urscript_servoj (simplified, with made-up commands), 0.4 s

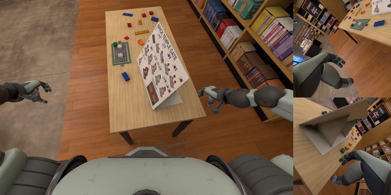R joints 127 82 33 129 36 20 -75, 409 -295 847, -1 0 -100, 94 33 -1, 44, tips 13 11 104, 20 68 105, 5 67 105, -8 34 56. L joints 159 25 -46 128 -22 8 -38, 383 437 939, -1 -1 -100, -98 -18 1, 44, tips 13 -11 104, 20 -68 105, 5 -67 105, -8 -34 55. Torso joints 707. Base. Head 0 62. Camera 116 -1 1423, 47 0 -88, 0 -100 0
right: servoj([2.2241, 1.4233, 0.5774, 2.2440, 0.6228, 0.3556, -1.3138])
right: rq_move(117)
right: set_thumb([0.013, 0.011, 0.104])
right: set_index([0.020, 0.068, 0.105])
right: set_middle([0.005, 0.067, 0.105])
right: set_ring([-0.008, 0.034, 0.056])
left: servoj([2.7831, 0.4393, -0.7983, 2.2272, -0.3799, 0.1356, -0.6666])
left: rq_move(114)
left: set_thumb([0.013, -0.011, 0.104])
left: set_index([0.020, -0.068, 0.105])
left: set_middle([0.005, -0.067, 0.105])
left: set_ring([-0.008, -0.034, 0.055])
set_torso([0.707])
set_base([0.000, 0.000, 0.0000])
set_head([-0.0015, 1.0821])

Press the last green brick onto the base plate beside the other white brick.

right: servoj([2.2265, 1.4258, 0.5778, 2.2491, 0.6263, 0.3594, -1.3124])
right: rq_move(118)
right: set_thumb([0.013, 0.011, 0.105])
left: servoj([2.7854, 0.4412, -0.8024, 2.2276, -0.3818, 0.1343, -0.6703])
set_base([0.046, -0.069, 0.1071])
